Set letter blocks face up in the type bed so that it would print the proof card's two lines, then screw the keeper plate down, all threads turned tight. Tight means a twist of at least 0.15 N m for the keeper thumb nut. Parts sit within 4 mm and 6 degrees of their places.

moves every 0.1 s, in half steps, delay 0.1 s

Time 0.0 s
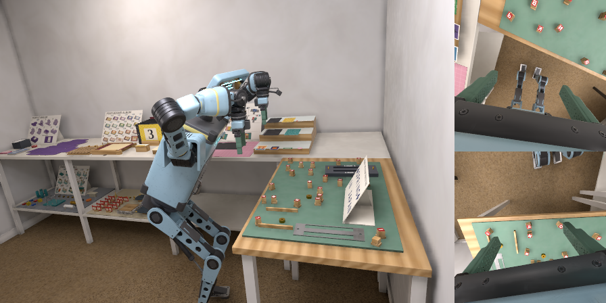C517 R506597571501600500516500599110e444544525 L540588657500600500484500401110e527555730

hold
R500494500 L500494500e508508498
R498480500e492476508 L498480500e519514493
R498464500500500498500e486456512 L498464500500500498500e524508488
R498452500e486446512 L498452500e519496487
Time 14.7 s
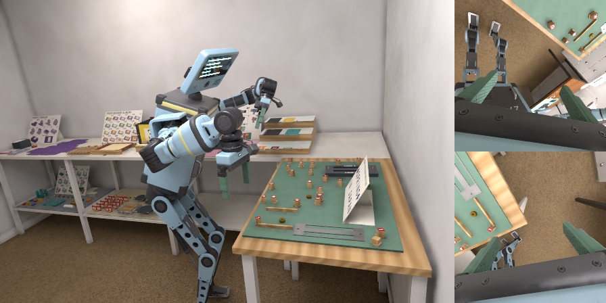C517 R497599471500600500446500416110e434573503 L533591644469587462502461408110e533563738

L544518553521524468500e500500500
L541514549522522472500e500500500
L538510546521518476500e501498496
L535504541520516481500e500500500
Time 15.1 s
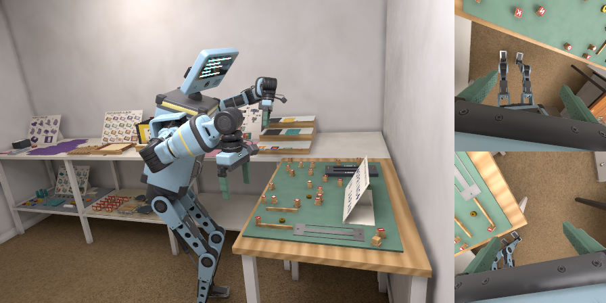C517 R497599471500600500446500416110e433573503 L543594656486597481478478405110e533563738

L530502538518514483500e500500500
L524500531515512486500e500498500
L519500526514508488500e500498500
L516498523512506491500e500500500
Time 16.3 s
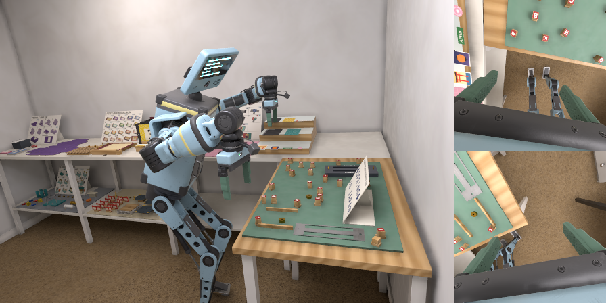C517 R501599471500600500447500415110e437573502 L552594668500600499465500406110e533562738

B536487533
B546484542
B553481549
B557480552
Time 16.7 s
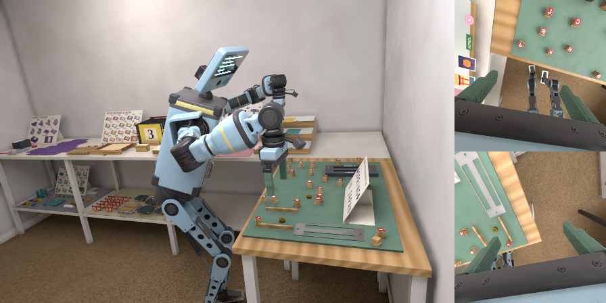C517 R541599471500600500458500409110e473573495 L568595672500600500476500403110e540562741

B558480553
B555482550
L499500502 B550483546
B541485538
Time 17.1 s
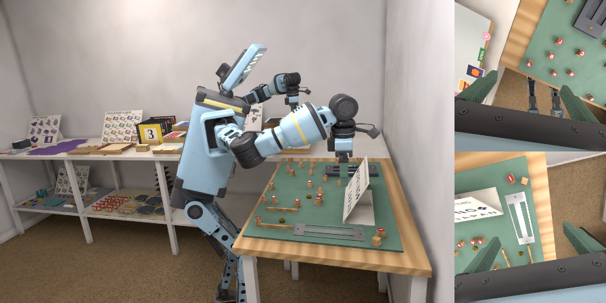C517 R591600479500600500472500404110e520573491 L587595681500600500492500400110e548562745

B531489529
B519493518
hold
hold
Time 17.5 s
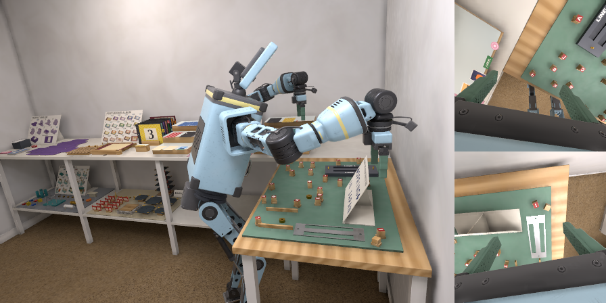C517 R610600484499600500478500402110e538573492 L593595686500600499498499400110e551562747

hold
hold
hold
hold
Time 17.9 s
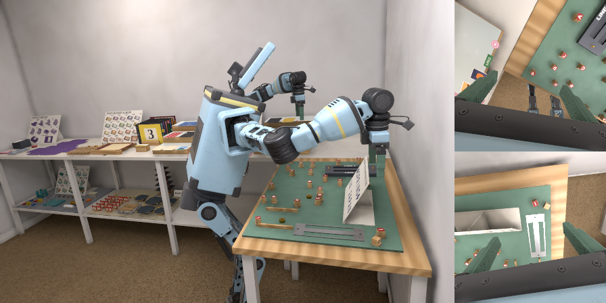C517 R608599483500600500478500402110e537573492 L592595686500600500497500400110e550562747

hold
hold
hold
hold
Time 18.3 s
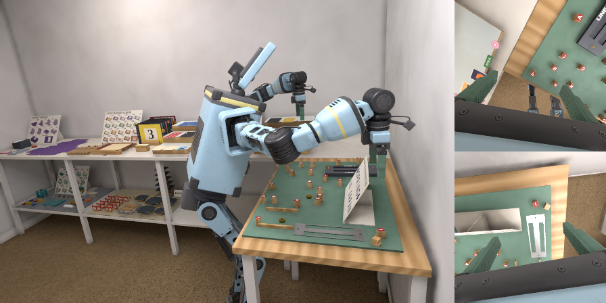C517 R609599483500600500478500402110e538573492 L592594686500600500497500400110e550562747

R503534495500532500500 L476512510e479490522
R502570491500568500460 L446522524500500500460e459492543
R501596487500592502460 L422532534500500500460e446506557
R502608483502606501460 L407540540500500500460
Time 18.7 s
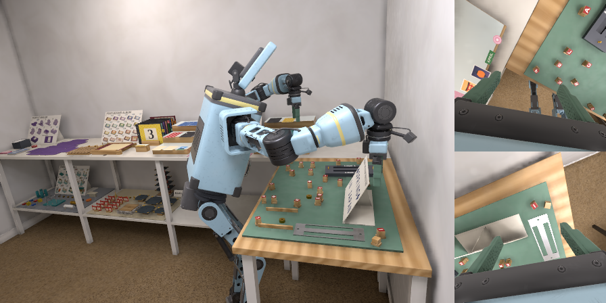C517 R609613482499600500439500421087e535575491 L582599690500600500497500400086e543562755

R506614482502612500460 L404540543500500500460
R504610484500610500463 L409538541500500502465
R503592487500592500500 L428532533
R503568489500568500500 L448522521
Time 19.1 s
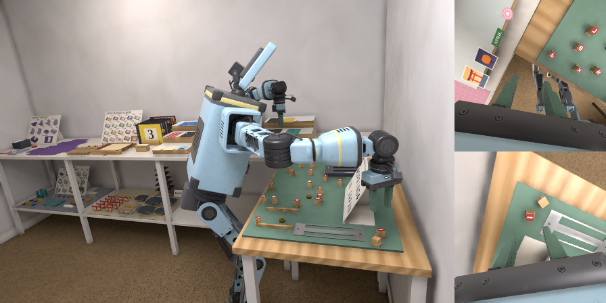C517 R610636478500600500401500487036e534577491 L563607699500600500497500400036e529567766

R502536493500538500500 L472510511
hold
R500500500
hold
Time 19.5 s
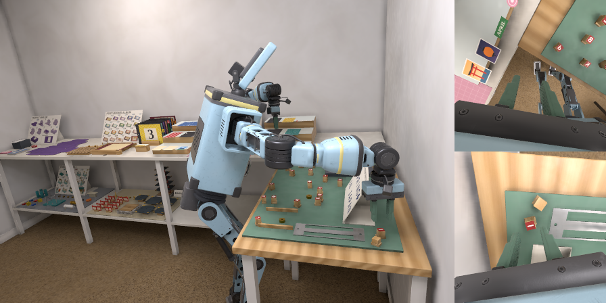C517 R610640477500600500400500504036e535578491 L559608700500600500497500400036e526568768

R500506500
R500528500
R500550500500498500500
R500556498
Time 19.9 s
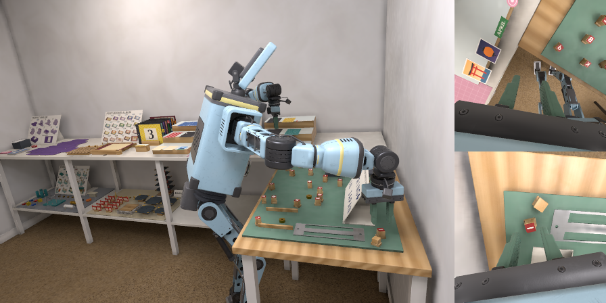C517 R610646477500600500400500503036e535579491 L559608700500600500497500400036e526568768

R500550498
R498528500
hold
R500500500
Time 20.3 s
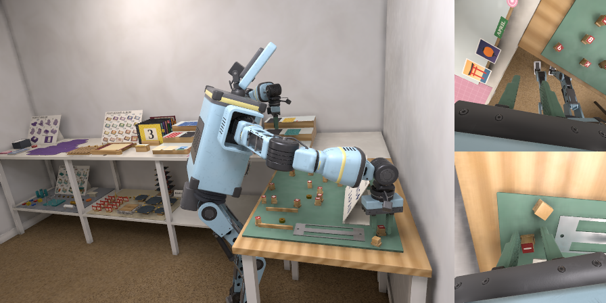C517 R610653477500600500400500503036e536580492 L560608700500600500497500400036e526568768

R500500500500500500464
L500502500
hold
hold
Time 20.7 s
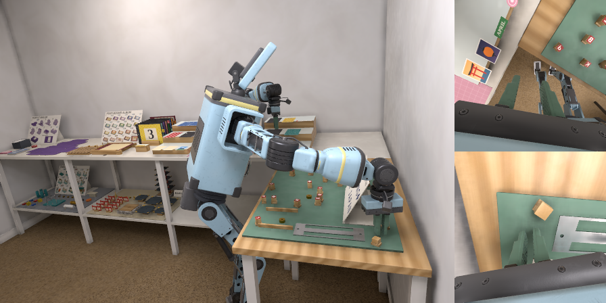C517 R610653477500600500400500503000e536580492 L559609700500600500497500400036e526568768

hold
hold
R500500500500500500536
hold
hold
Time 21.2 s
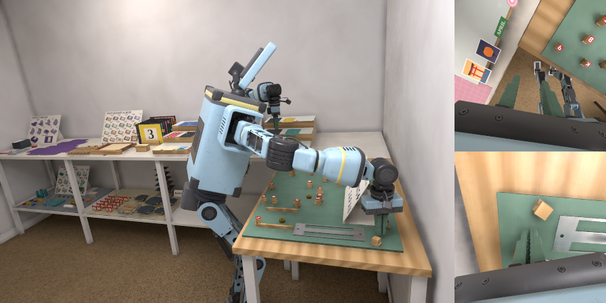C517 R610653477500600500400500503018e536580492 L559609700500600500497500400036e526568768

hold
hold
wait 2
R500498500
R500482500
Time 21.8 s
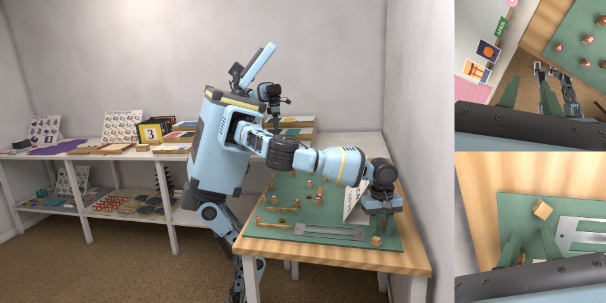C517 R610653477500600500400500503036e536580492 L559609700500600500497500400036e526568768

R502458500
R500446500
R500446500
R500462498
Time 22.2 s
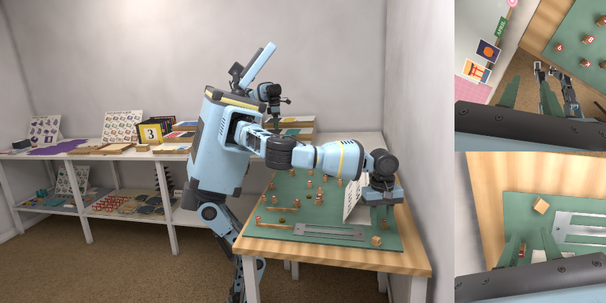C517 R610643477500600500400500503036e535578491 L559609700500600500497500400036e526568768

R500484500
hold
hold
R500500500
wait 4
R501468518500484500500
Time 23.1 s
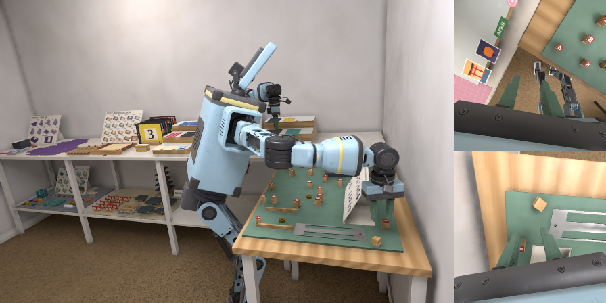C517 R610640477500600500400500503036e535578491 L559609700500600500497500400036e526568768

R502434539500466500500
R503406553498454499500
R503394563498448500500
R504398575500436500500
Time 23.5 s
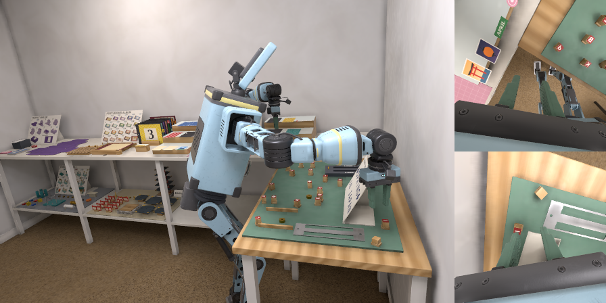C517 R611625486500600500403500477036e534576491 L559609700500600500497500400036e526568768

R508416589500424500500
R508450605500412500500e529494509
R507482620500400502500e533494510
R509498626500396502500
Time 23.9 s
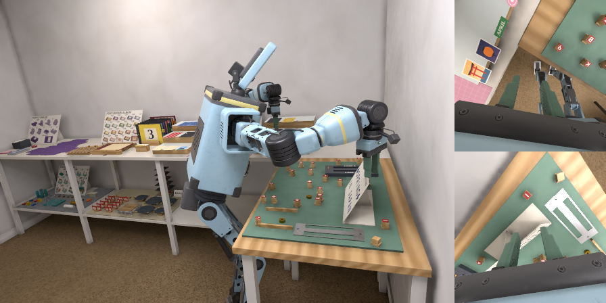C517 R612610507501600500434500425036e540574493 L559608700500600500497500400036e526568768

R509502628500394500500
R509500626500394500500
R509500626502394500500
R509500626502396500500e566500541
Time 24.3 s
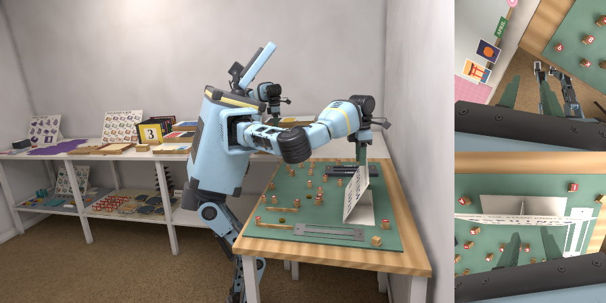C517 R615610535500600499509499400036e552576499 L559609700500600500497500400036e526568768

R509500626500394500500e570498548
R508500624500396500500e572498556
R509502626500394500500e571502562
R508500624502394500500e569500569
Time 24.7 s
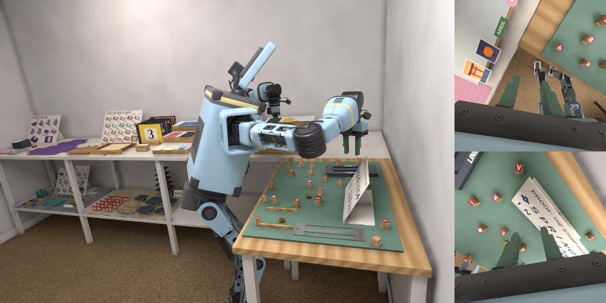C517 R617610563500600499578500438036e568575511 L559609700500600500497500400036e526568768

R508500624502396500500e567496576
R509500626500394500500e562482583
R509498626500394500500e557480589
R509498626502394500500e553488596
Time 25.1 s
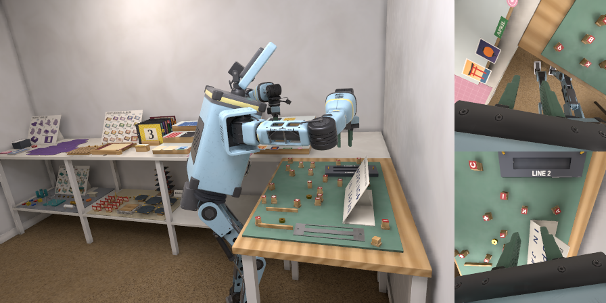C517 R619610591500600499599500514036e582572529 L559608700500600500497500400036e526568768

R509502619502400500500e545498598
R508498599502418500500e531496583
R504500573500438500500
R503502536500466498500
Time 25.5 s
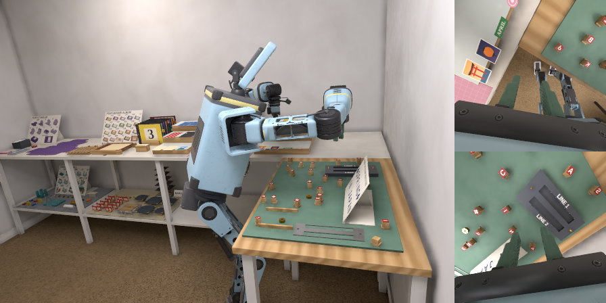C517 R621610615499600500568500574036e590572548 L560609700500600500497500400036e526568768

hold
R500500500502500500500
hold
R500500500
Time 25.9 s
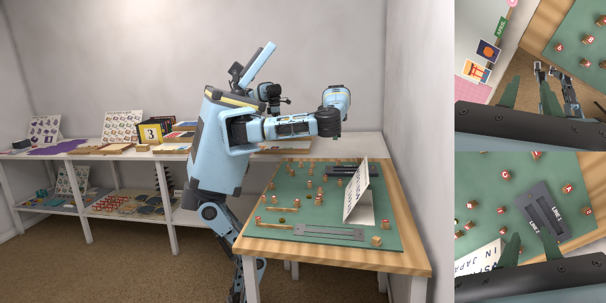C517 R621610617500600500560500580036e590572549 L559609700500600500497500400036e526568768

B500498495
B499496485
B498492474
B498489464
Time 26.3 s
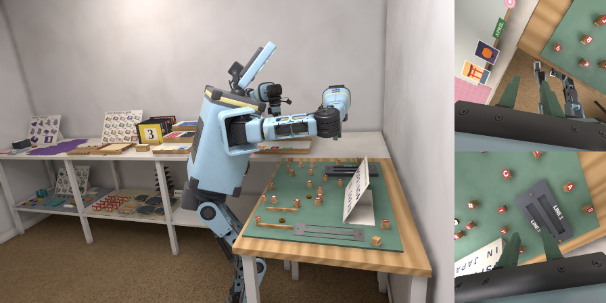C517 R621610612500600500563500578036e587572543 L562609697500600500494500400036e531568764

B498486455
B497484447
B496481440
B496479433
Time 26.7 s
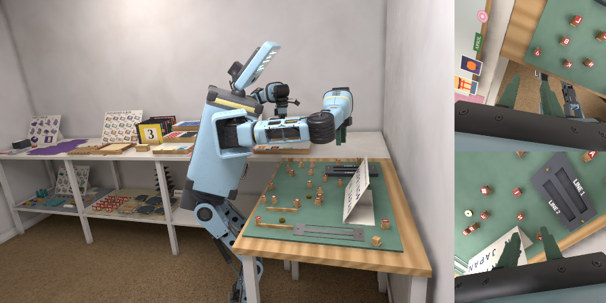C517 R617610586500600500574500568036e571572521 L570609679500600500480500402036e552568748

B495478427
B495477424
B495477422
B495477422
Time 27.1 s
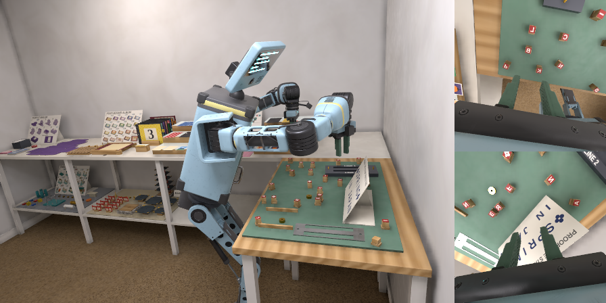C517 R603610548500600500587500549036e543572494 L578609648500600500459500409036e576568720

B494477423
B495477425
B495478428
B496480433
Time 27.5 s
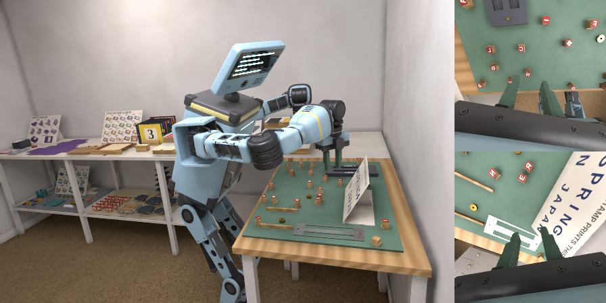C517 R579610512500600500596500528036e509572474 L579609616500600500438500421036e594568686

B496482440
B497484447
B498486455
B498489465
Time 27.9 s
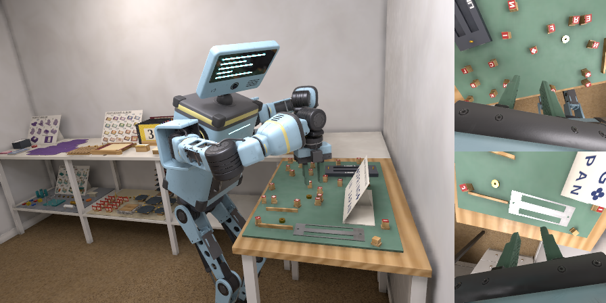C517 R556610490500600500599500510036e483572465 L574609592500600500425500433036e601568660

B499492475
B499496485
hold
hold
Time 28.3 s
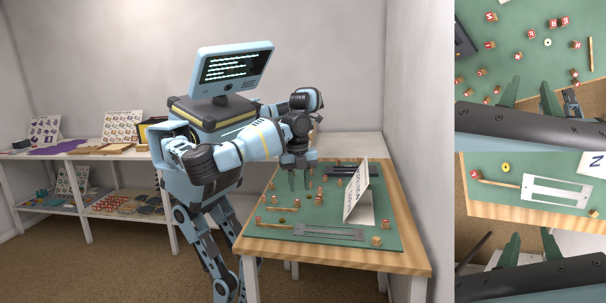C517 R547610482500600500600500504036e474572463 L571609583500600500421500439036e602568652

hold
hold
hold
hold
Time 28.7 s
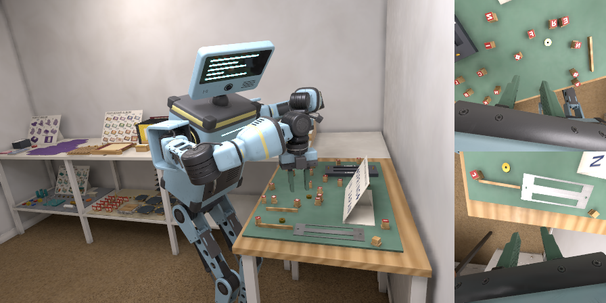C517 R547610483500600500600500504036e475572463 L572609583500600500421500438036e602568652

hold
R536498481500474500500 L482500478500522500500
R571496462500450500500 L461500452500548500500
R578496456500446500500 L448502433500566500500
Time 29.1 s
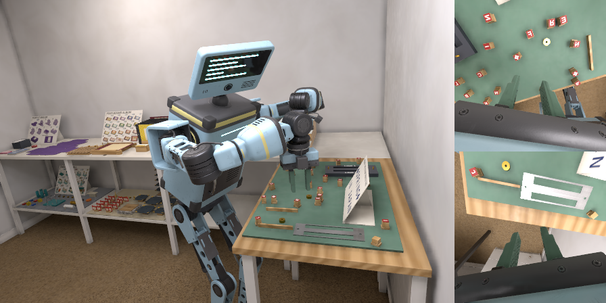C517 R552610480500600500599500517036e480571466 L569608580500600500414500448036e604568645

R566496461500452498500 L442502426500574500500e504496392
R540496478498472499500 L447502437500564500500e497494406
R513498493498490499500 L462500454500546500500
L480500476498526500500
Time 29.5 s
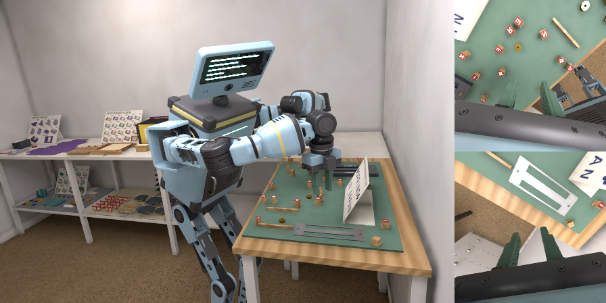C517 R564609473500600500590500543036e488570471 L558609566500600501400500495036e603567624

L494500493
hold
hold
R468502479502526500500 L524500531500482500500
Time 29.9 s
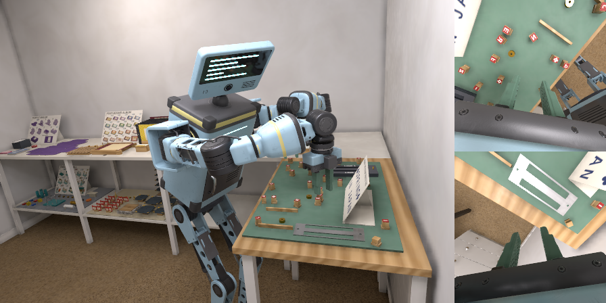C517 R564609473500600500590500544036e488570471 L556609564500600500400500502036e603567623

R434502459504554499500 L551500563500466500500
R407502443505576497500 L572500589500454500500
R395502436506588499500 L581500601500446500500e486506650
R388504431508594500500 L585500607500444500500e471508654
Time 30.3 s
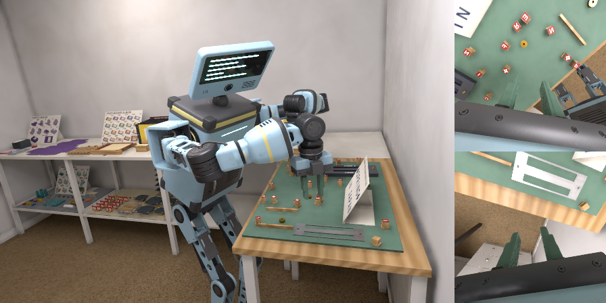C517 R548610463503600502600497501036e469572461 L568609578500600500403500475036e603569650

R388504431508594500500 L587500608500444500500e455508648
R385504430508594500500 L587500608502444500500
R388502431508592500500 L584498605502446500500
R388504431511592501500 L569500588502454500500
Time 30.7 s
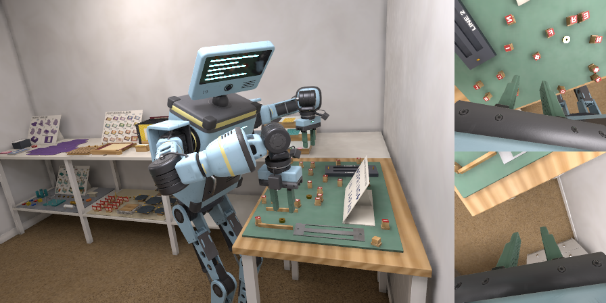C517 R523610449506600505576498435036e443575455 L587609602500600500422500437036e592572680

R389504429513594503500 L553500563500466500500
R389504429513592503500e409496508 L529500532500482500500
R389504429512592505500e415496513 L511500510
R390502431512590505500e424498517
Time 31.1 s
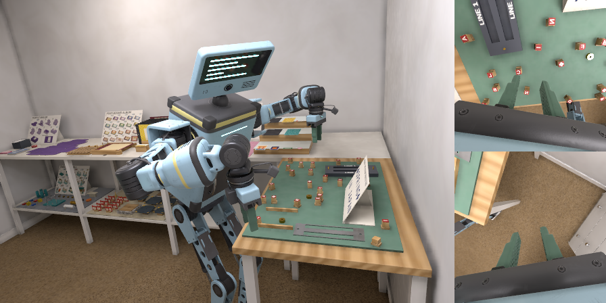C517 R498611433509599508515507401036e422575457 L596609614499600499437499422036e586573688

R395502434514588505500e435498519
R412502446511572503500
R436504460509552504500 L500502500502500500500
R467502477505528503500
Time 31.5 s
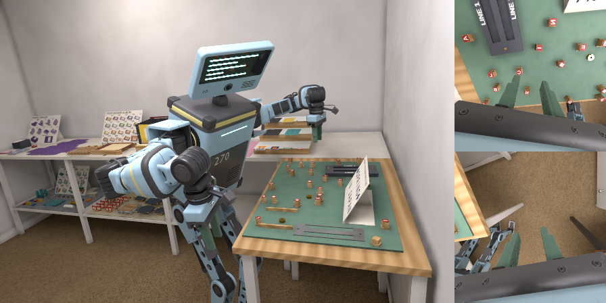C517 R477612421512599511457515411036e411575461 L596609614500600500437500422036e586573688

R490500492500510502500
R500500500
hold
hold
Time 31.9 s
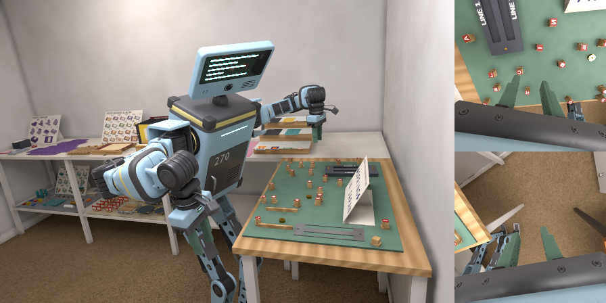C517 R474612419512599511449516415036e410575461 L596609614500600500437500422036e586573687

hold
B500501503
B500502510
B501505520
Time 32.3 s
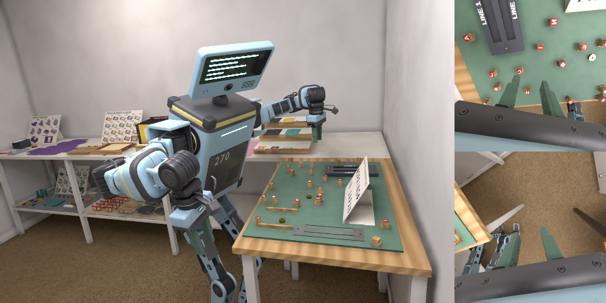C517 R477612419512599511450516415036e412575460 L596609615500600500438500421036e586573689

B502507530
B502510540
B502512550
B502514558
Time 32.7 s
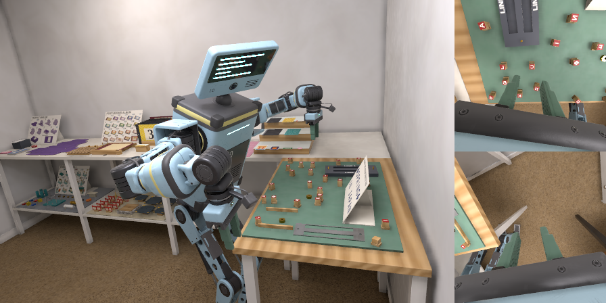C517 R501612424510599513461516409036e432575457 L596609633500600500448500414036e577573705

B502515564
B502517570
B502518574
B502518577
